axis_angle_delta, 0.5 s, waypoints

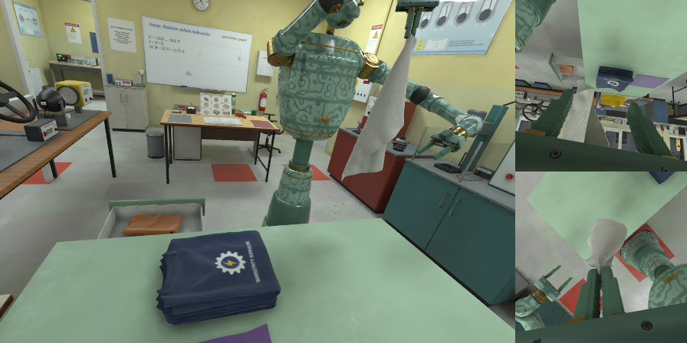R 406 74 1621, 17 0 -99, -50 -86 -9, 5. L 442 350 1214, -1 -77 -64, 100 -6 6, 67. Base. Camera 1132 -633 1459, -86 29 -41, 26 96 13

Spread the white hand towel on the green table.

right position: 0.0 0.0 0.0; gripper: 0.7
left position: 0.0 0.0 0.0
base: 0.0 0.0 0.0
